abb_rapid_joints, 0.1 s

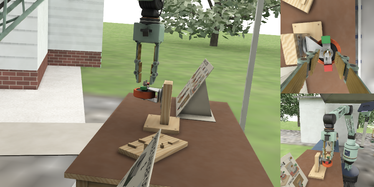R joints -17 46 66 0 68 -12, 942 270 204, 0 0 -100, -47 88 0, 49. Torso joints 31. Base. Camera -33 -762 450, 66 72 -22, 74 -66 7
MoveAbsJ [-16.5,46.0,66.2,-0.1,67.8,-11.6], vmax, fine, tool0;
g_MoveTo 49.3;
Set_torso [31.0];
Set_base [0.0,0.0,0.0];

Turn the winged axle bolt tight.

MoveAbsJ [-16.5,46.0,66.2,-0.1,67.8,-11.4], vmax, fine, tool0;
g_MoveTo 9.3;
